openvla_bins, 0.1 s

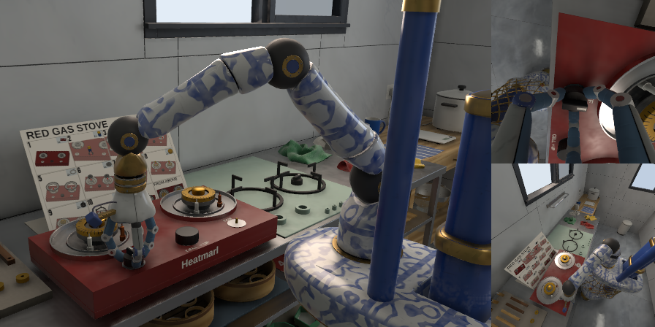R -225 187 969, -3 95 32, -41 -31 86, 31, tips 0 -21 144, 21 13 145, -21 14 145. Base. Camera 576, 4 -95 -31

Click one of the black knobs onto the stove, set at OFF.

128 129 128 128 128 128 63 128 128 128 128 128 128 128 128 128 128 128 128
